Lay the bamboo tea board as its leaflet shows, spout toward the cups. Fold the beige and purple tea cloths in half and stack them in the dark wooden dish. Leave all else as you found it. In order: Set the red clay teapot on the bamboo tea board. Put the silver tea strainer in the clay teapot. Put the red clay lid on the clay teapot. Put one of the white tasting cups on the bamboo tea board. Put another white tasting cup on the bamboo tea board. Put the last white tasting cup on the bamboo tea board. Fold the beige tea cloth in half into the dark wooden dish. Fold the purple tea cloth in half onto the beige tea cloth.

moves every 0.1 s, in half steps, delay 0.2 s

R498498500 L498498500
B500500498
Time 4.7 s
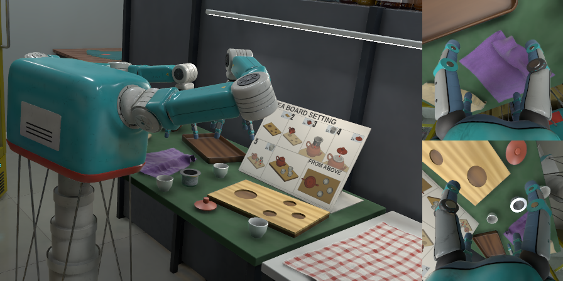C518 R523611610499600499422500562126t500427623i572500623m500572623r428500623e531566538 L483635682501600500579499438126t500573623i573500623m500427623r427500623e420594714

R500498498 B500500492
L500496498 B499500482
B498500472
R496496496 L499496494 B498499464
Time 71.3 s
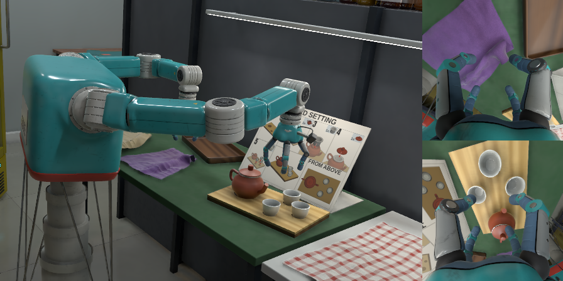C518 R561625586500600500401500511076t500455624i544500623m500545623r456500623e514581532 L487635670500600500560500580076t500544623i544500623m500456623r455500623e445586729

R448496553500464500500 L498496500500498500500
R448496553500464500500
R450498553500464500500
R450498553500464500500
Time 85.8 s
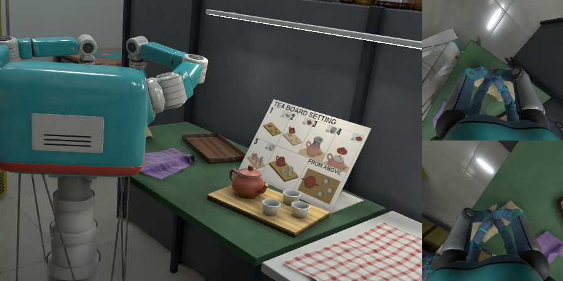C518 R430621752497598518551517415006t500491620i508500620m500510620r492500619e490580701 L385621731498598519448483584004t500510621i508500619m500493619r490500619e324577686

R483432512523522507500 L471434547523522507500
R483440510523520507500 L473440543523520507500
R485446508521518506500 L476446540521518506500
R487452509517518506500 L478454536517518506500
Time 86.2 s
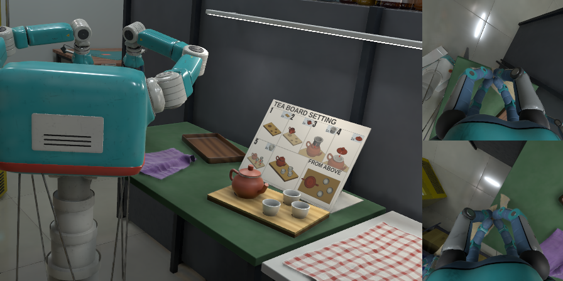C518 R426605755496594535535534413006t500491620i508500620m500510620r492500619e489573700 L379606741497593536464466587004t500510621i508500620m500493619r490500619e321569684

R487462507514514503500 L481462530515514506500
R489472505512510501500 L488470523512510503500
R494478503508508503500 L492476515510508501500
R498482502506506503500 L495484510506506501500
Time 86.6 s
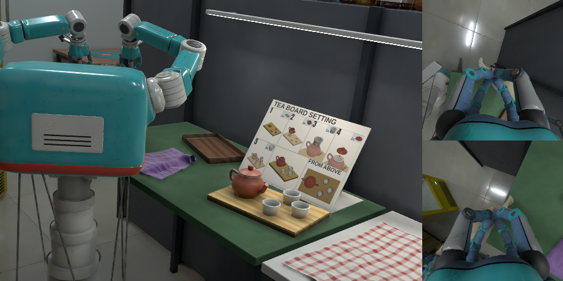C518 R424597758498588547524546414006t500491620i508500620m500510620r492500619e487568700 L374597749498588547476454585004t500510621i508500620m500493619r491500619e318565683

R498488500504504500500 L495490506
L498494502502500500500
L500496498502500500500
hold
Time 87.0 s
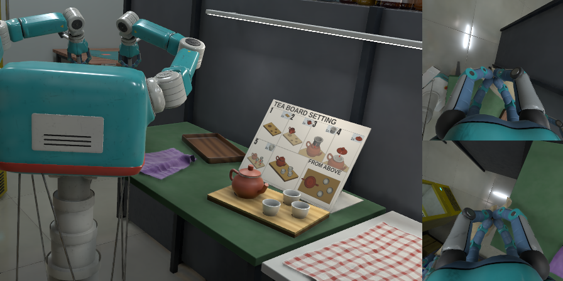C518 R423594758499586550520549415006t500491620i508500620m500510620r492500619e486566700 L373594752500586550479451584004t500510621i508500620m500493619r491500619e318564682

hold
hold
hold
L500496496
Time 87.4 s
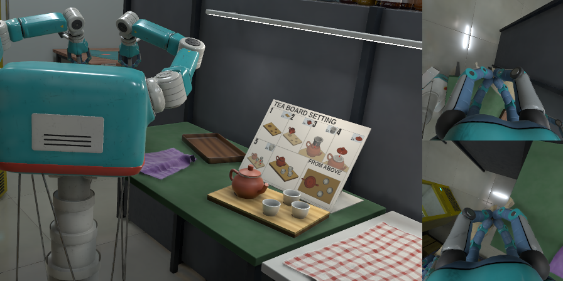C518 R423594758499586550520549415006t500491620i508500620m500510620r492500619e486566700 L373594752500586551479450584004t500510621i508500620m500493619r491500619e317564682

hold
hold
hold
hold
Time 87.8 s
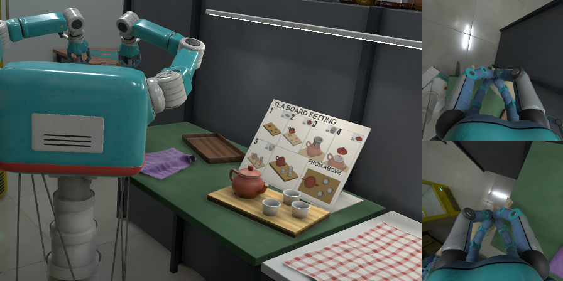C518 R423594758499586550520549415006t500491620i508500620m500510620r492500619e486566700 L373594751500586551479450584004t500510621i508500620m500493619r491500619e317564682

hold
hold
hold
hold
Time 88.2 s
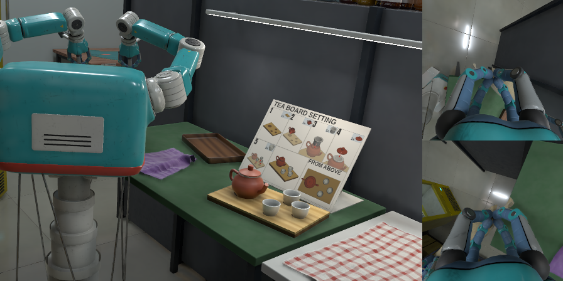C518 R423594758499586550520549415006t500491620i508500620m500510620r492500619e486566700 L373594751500586551479450584004t500510621i508500620m500493619r491500619e317564682

hold
hold
hold
hold
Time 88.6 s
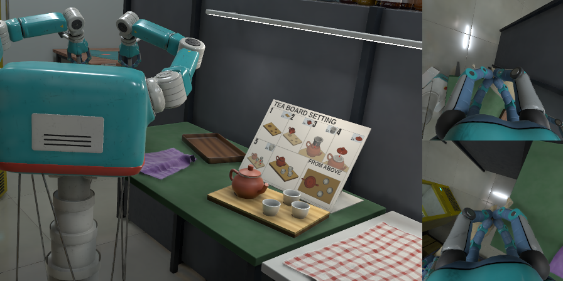C518 R423594758499586550520549415006t500491620i508500620m500510620r492500619e486566700 L373594751500586551479450584004t500510621i508500620m500493619r491500619e317564682

hold
B500500495
B500500487
R500496498 B499500476
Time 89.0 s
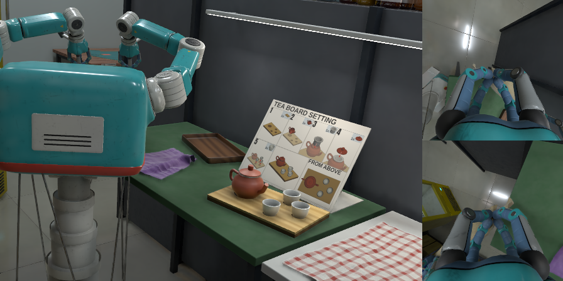C518 R423594758499586550520549415006t500491620i508500620m500510620r492500619e486566700 L373594751500586551479450584004t500510621i508500620m500493619r491500619e317564682

L502496496 B499499467
R502496496 B499498459
L502498500 B498497452
R504500500 B498495444
